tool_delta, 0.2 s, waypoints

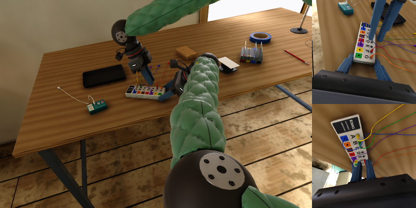R -55 437 654, 36 93 -8, 20 0 98, 13. L -5 484 626, -73 65 19, 26 0 97, 60. Camera 500, -5 65 75, 100 8 0

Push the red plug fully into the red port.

R494500517500500500500 L497500504500499500486
